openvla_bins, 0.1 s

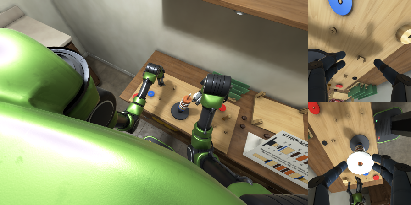R 250 -32 630, -6 36 93, -64 70 -31, 52, tips 0 -35 145, 12 34 147, -12 34 147. L 72 -175 919, 33 40 86, 7 -91 40, 61, tips 0 40 145, 12 -38 147, -12 -39 147. Base. Camera 911, 0 -40 -92

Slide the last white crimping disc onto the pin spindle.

124 126 133 128 128 128 75 128 128 128 128 128 128 128 128 128 126 113 138 128 127 126 125 128 128 128 128 128 128 128 128 128 128 128 128
